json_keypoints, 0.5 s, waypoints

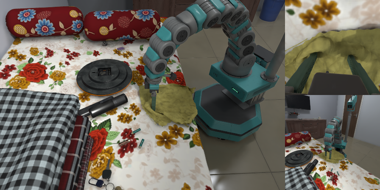R 642 37 13, 0 0 -100, -51 -86 0, 69. Camera 1035 641 771, -34 -62 -70, -87 49 -1
{"arm": {"points": [642.5, 36.9, 133.2, 664.9, 75.5, 13.2, 619.7, -1.5, 13.2]}}

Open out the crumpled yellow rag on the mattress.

{"arm": {"points": [656.0, 21.2, 130.3, 680.7, 58.2, 10.3, 632.3, -16.7, 10.4]}}
